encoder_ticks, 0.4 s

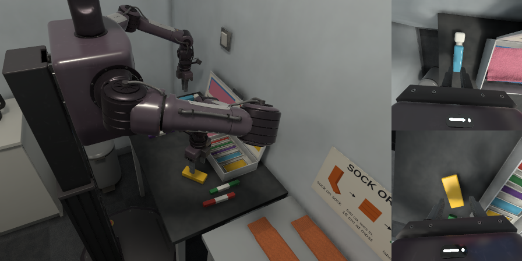R joints 83 27 -117 114 -65 -18 56, 330 -86 72, 0 -1 -100, 88 47 0, 61. L joints 82 57 -108 68 -66 5 102, 509 447 86, -1 0 -100, 0 -100 0, 17. Torso joints 798. Base. Camera 7 -695 847, 34 68 -65, 90 -43 3
2990,2359,721,3348,1308,1842,2691,61,2980,2702,825,2825,1298,2103,3212,17,798,0,0,2048

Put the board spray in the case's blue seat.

2962,2357,697,3322,1348,1815,2622,64,2980,2702,825,2825,1298,2103,3212,17,798,0,0,2048
